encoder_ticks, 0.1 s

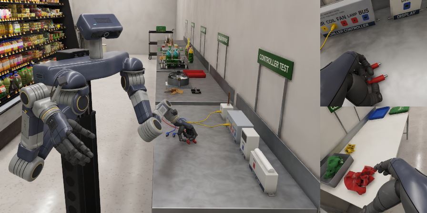R joints 89 56 -24 114 70 -102 64, 381 -447 317, 58 52 -63, 59 -80 -11, 96, tips 15 -12 123, 21 106 124, 4 106 125, -13 107 122, -28 104 102. L joints -32 51 123 125 2 -87 -53, 331 373 3, 26 -25 -93, -70 -71 -1, 10, tips 18 -29 107, 18 -63 107, 6 -44 74, -10 -40 66, -21 -39 60. Torso joints 569. Base. Camera 982 -1080 706, -47 83 -30, 87 50 1
3060,2689,1776,3345,2850,890,2776,96,15,-12,123,21,106,124,4,106,125,-13,107,122,-28,104,102,1683,2630,3449,3473,2067,1058,1443,10,18,-29,107,18,-63,107,6,-44,74,-10,-40,66,-21,-39,60,569,0,0,2048

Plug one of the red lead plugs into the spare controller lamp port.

3057,2691,1774,3346,2847,890,2780,96,15,-12,123,21,106,124,4,106,125,-13,107,122,-28,104,102,1675,2632,3454,3462,2057,1074,1442,6,18,-34,107,18,-60,108,6,-44,74,-10,-40,66,-21,-39,60,569,0,0,2048
